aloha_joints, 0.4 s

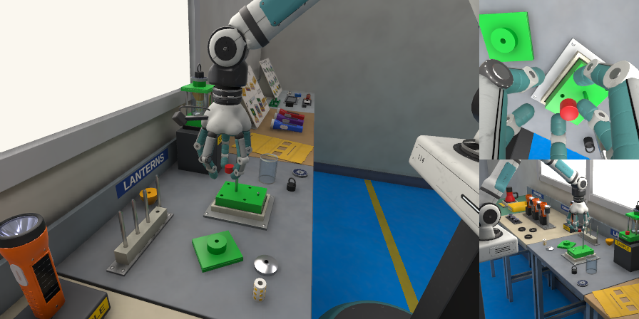R joints -2 29 101 1 50 116, 604 24 154, 1 1 -100, -41 -91 -1, 47, tips 0 -38 147, 36 -12 146, 17 23 151, -17 22 151, -36 -11 147. Torso joints 657. Camera 492 548 428, 13 -89 -43, -98 -17 5
[-0.038, 0.503, 1.758, 0.012, 0.873, 2.022, 0.30, 0.000, -0.038, 0.147, 0.036, -0.012, 0.146, 0.017, 0.023, 0.151, -0.017, 0.022, 0.151, -0.036, -0.011, 0.147, 0.657]

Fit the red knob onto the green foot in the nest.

[-0.052, 0.372, 1.870, 0.006, 0.897, 1.750, 0.29, 0.000, -0.038, 0.147, 0.035, -0.012, 0.146, 0.015, 0.023, 0.150, -0.016, 0.023, 0.151, -0.036, -0.011, 0.147, 0.657]
